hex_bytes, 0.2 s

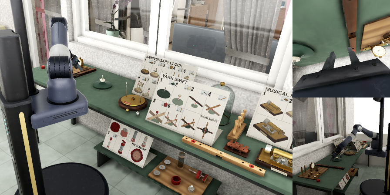R -489 707 1885, 36 80 48, -81 1 58, 42. Base. Camera 1529, 3 44 90, 100 -6 0

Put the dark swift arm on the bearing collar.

89C9DC8DC7EC7FA8029D2800800800
